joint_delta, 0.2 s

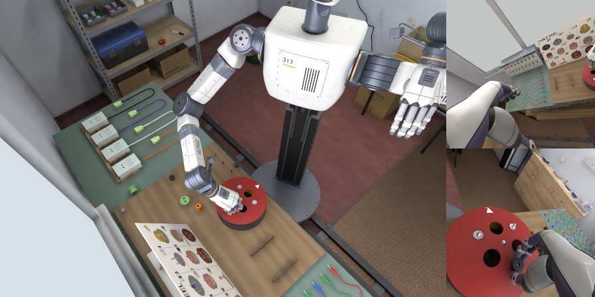R joints 39 32 -53 84 82 -73 -68, 489 -103 105, 0 -1 -100, -20 98 -1, 24, tips 15 27 125, 23 66 126, 6 66 125, -10 40 66, -21 39 59. L joints 129 88 -58 143 119 -110 60, 250 300 569, 0 0 -100, -100 0 0, 96, tips 15 12 123, 21 -106 124, 4 -106 125, -13 -107 122, -28 -104 102. Torso joints 825. Base. Camera 908 164 1177, -49 -32 -81, -46 89 -7

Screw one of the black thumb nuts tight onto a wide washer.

R551458469420546397326490t500506500i500494500m500495500r500500499l500500500 L501500501501502499502500 B500500500
